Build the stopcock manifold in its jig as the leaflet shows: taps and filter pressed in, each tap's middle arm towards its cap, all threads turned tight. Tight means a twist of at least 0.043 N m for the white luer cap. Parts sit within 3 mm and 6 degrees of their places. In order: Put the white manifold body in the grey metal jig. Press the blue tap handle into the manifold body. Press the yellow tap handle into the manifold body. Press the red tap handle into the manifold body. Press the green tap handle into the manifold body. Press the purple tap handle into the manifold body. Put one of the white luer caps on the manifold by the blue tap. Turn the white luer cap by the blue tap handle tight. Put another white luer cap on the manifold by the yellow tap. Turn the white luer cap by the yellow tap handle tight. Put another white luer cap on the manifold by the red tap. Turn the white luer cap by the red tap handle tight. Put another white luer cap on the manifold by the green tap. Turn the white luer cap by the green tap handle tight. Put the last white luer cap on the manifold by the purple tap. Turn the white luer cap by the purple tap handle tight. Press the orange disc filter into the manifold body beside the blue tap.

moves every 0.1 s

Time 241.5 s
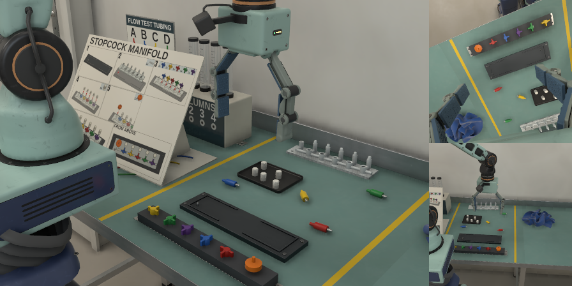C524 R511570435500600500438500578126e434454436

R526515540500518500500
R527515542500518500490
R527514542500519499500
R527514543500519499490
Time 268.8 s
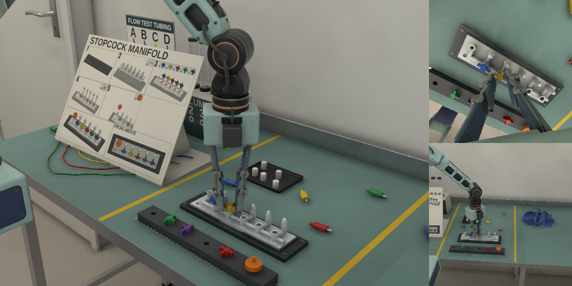C524 R502614451500600500600500504021e441483463

R500501500500500500511
hold
hold
R500499500
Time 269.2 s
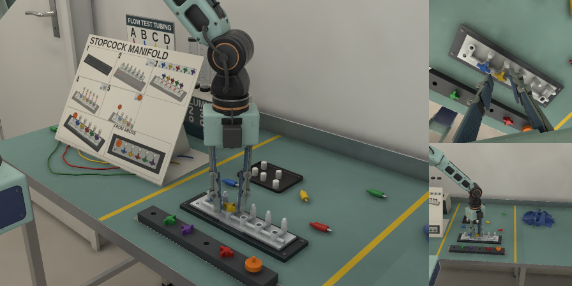C524 R502614451500600501600500504032e441483463

hold
hold
hold
R500491500
R500483498
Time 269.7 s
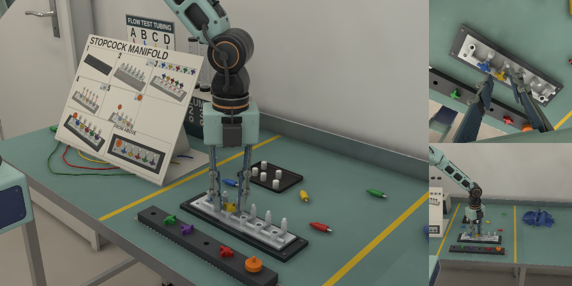C524 R502613451500600500600500504032e440482463

R499482486
R498489473
R498497461500501500500
R498504456
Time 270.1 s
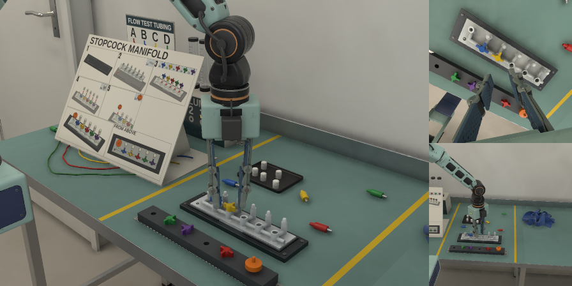C524 R501608441500600500600500503032e439477458

R498506456
R497506459
R497505469
R499503479
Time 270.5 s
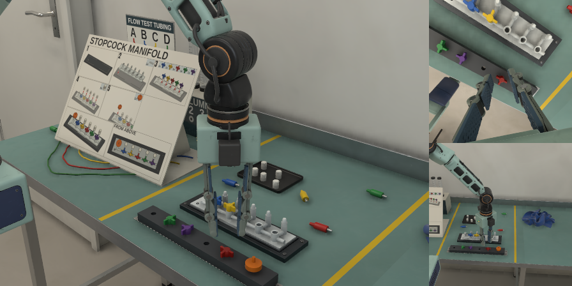C524 R500610423500600501600500503032e445477449

R500502490
hold
hold
hold
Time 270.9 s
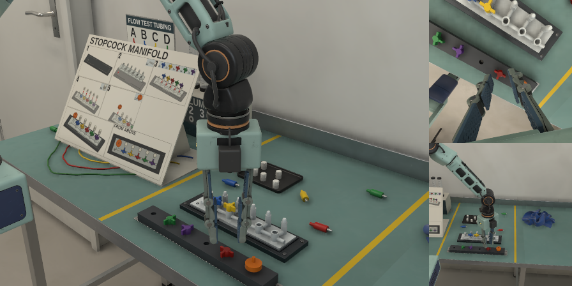C524 R500611421500600500600500503032e446477448

R499507500
R499514500
R499516500
R500513500
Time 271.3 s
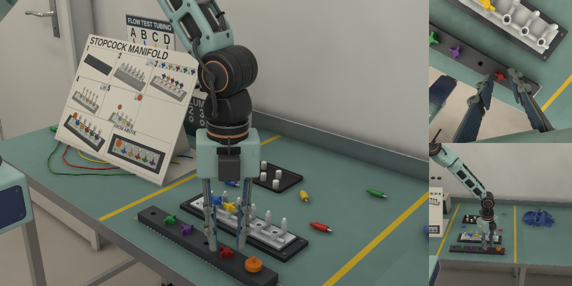C524 R500615421500600500600500503032e449479448

R499508500
R500502500500501500500
hold
hold
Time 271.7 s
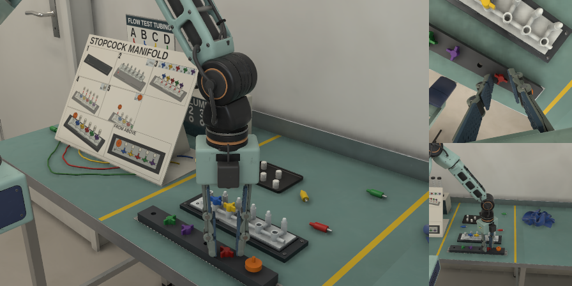C524 R500617421500600500600500502032e450480448

R501500500500500500468
hold
hold
hold
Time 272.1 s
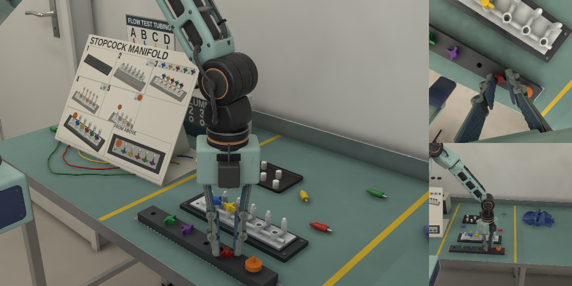C524 R500617421500600500600500502022e450480448

hold
hold
hold
hold
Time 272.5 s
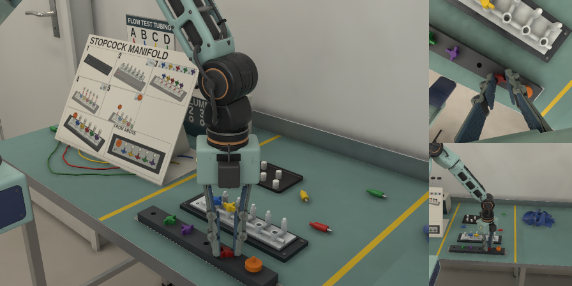C524 R500617421500600500600500502021e450480448

R500490500
R500479501500498500500
R501472504500489500500
R502474507500478500500
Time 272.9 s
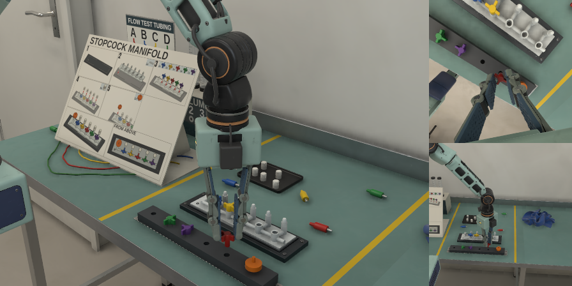C524 R500608422501600500599499514021e445476448

R504483511500463501500
R505495514500451501500
R506500515500446500500
R506500516500446500500
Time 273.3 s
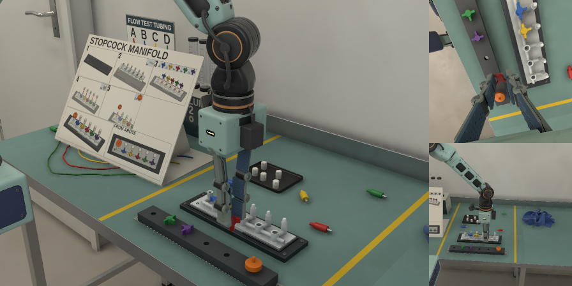C524 R502605428500600500565500576021e443473443

R506500516501447500500
R506501516501446500500e503499492
R506500516501446500500
R506500517500445500500
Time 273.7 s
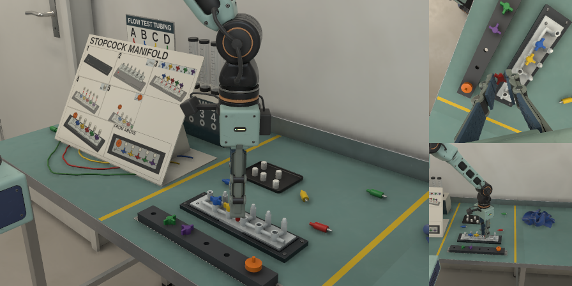C524 R505605435500600500490500600021e444472440

R505500516500446500500
R506500516501445500500
R506500515501446500500
R505501515501447500500
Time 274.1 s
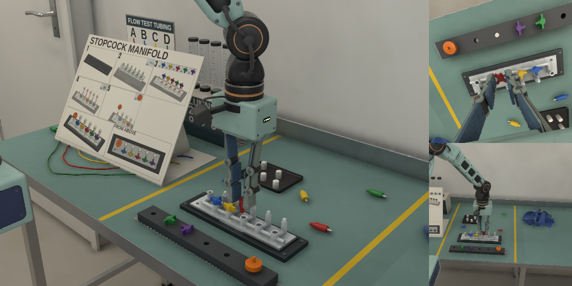C524 R507605442500600500420500561021e446472435

R504504512500449500500
R503507508500456500500
R502509504501464500500
R500508501501475500500
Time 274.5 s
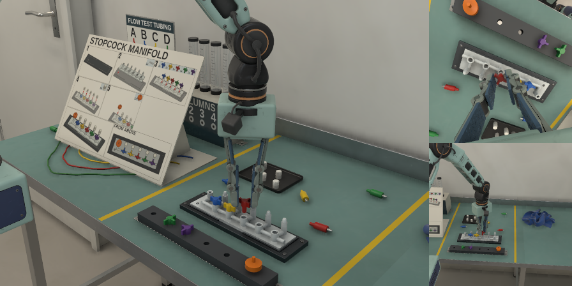C524 R509608445500600500400500505021e450474431

R499505500500486500500
hold
hold
hold
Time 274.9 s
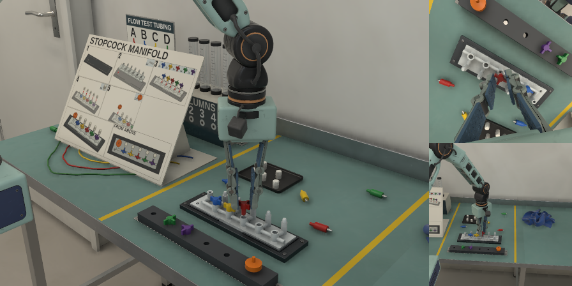C524 R508609445500600500400500497021e451474431

R500505500
R501510500
R501513500
R500511500
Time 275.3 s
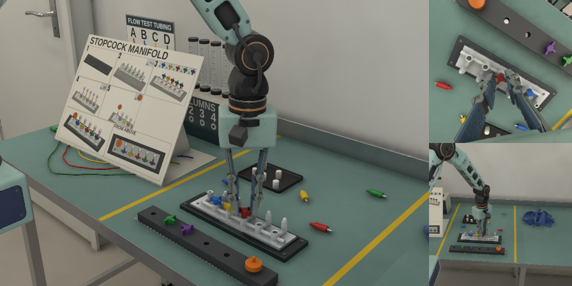C524 R509613445500600500400500497021e453476431

R500506500
hold
R500503500
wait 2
R500506500
R500508500
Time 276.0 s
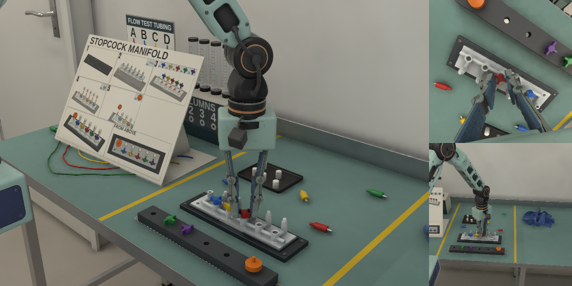C524 R509614445500600500400500497021e454477431

R500510500
R500512500
R500513500
hold
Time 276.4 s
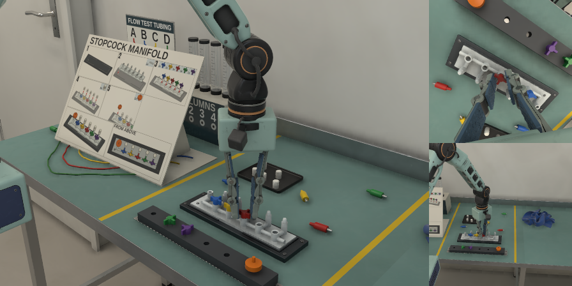C524 R509614445500600501400500497021e454477431

hold
R500506500
R500502500
R500501500
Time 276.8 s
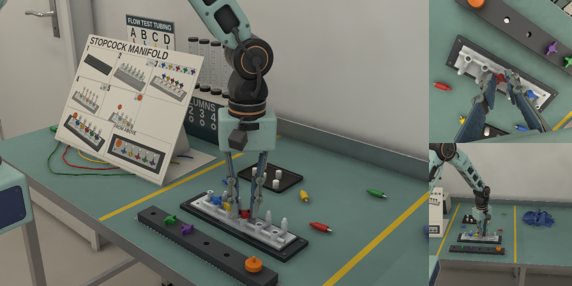C524 R509614445500600501400500497021e454477431

R500501500499500500511
hold
hold
hold
hold
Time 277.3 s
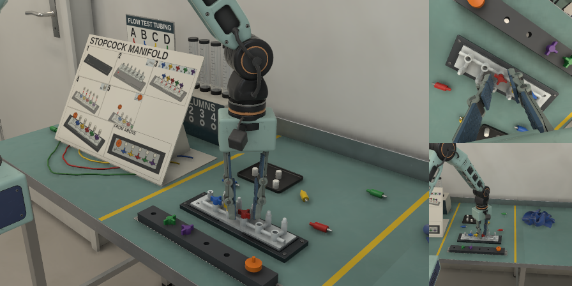C524 R509614445500600500400500497032e454477431

hold
R500490500
R498481500500503500500
R487481500500517500500
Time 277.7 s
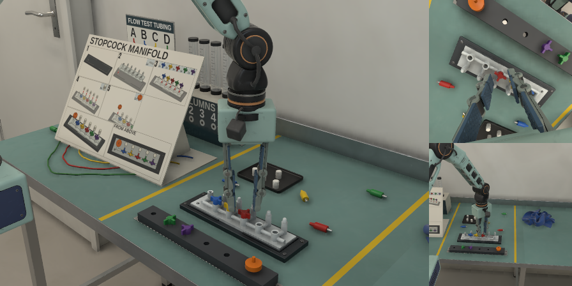C524 R508609445500600500400500502032e451475431

R474489500500532500500
R465496500500544500500
R461502500499550500500
R460505500499551500500
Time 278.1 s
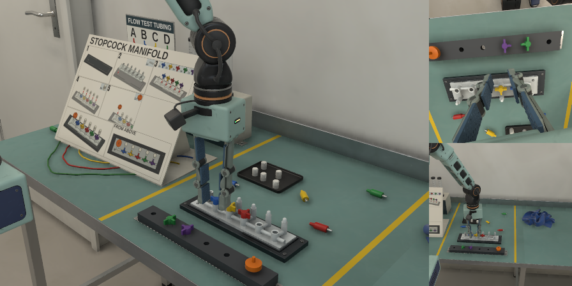C524 R492608445501600500422501563032e441469435

R461505500500550500500
R462504499500549501500
R465504500500546501500
R473504500500536500500e485497512
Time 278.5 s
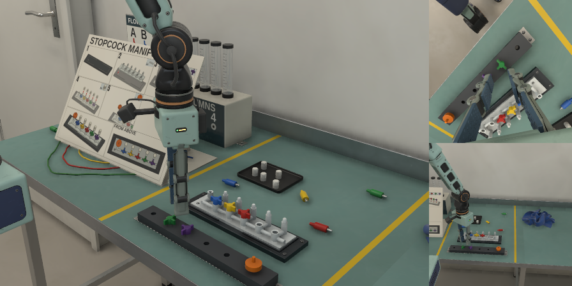C524 R477610445500600500481500598032e432465440

R481503500500525500500e489498509
R491501500500512501500
hold
hold
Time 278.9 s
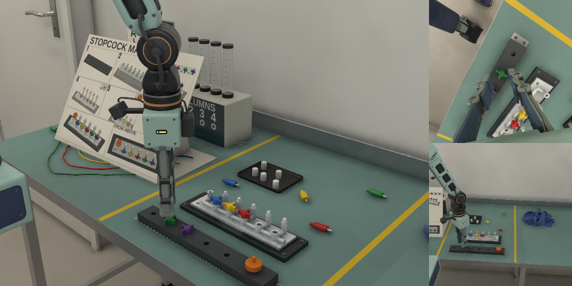C524 R473611445500600500497500600032e429464442

hold
R500507501
R500514502
R501516502
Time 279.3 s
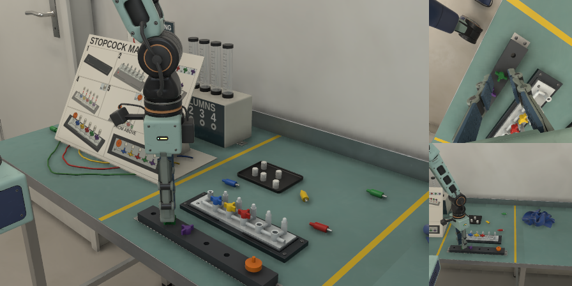C524 R473614446500600500497500600032e432466443

R500513501
R500508500
hold
hold
hold
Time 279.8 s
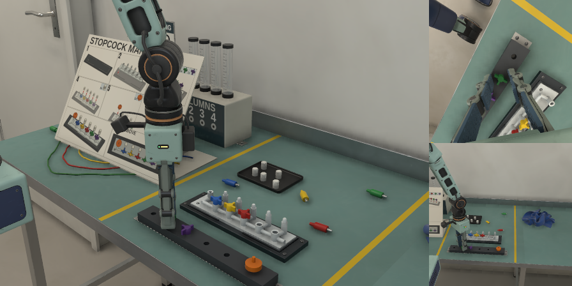C524 R473617446500600500497500600032e435468444

R500500500500500500468
hold
hold
hold
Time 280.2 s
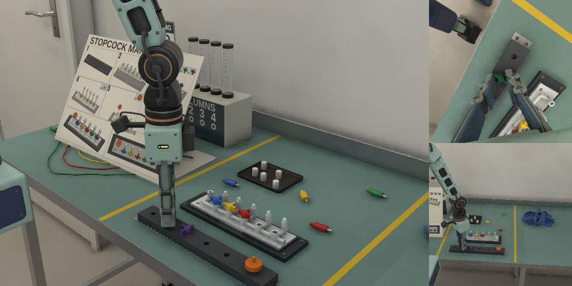C524 R473617446500600500497500600022e435468444

hold
hold
hold
hold
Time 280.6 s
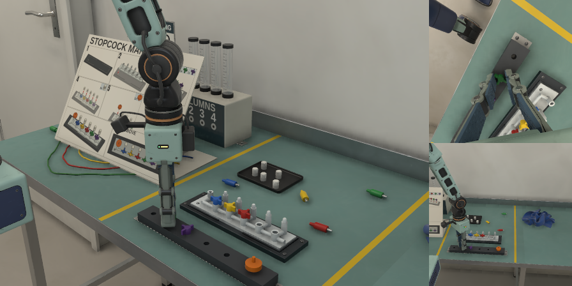C524 R473617446500600500497500600021e435468444

R500491500
R501481500
R504475499500496500500
R511474498499489500500
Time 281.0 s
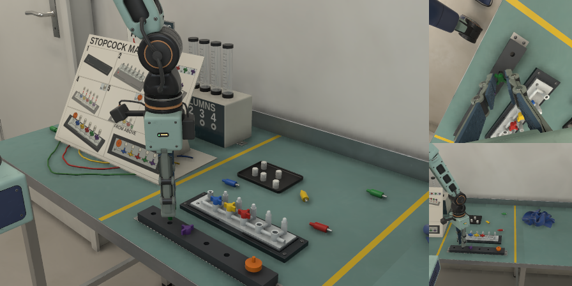C524 R474611445500600500495500600021e430465442

R525482496499474500500
R538493494500461500500
R546499493500455501500
R547500493500453500500
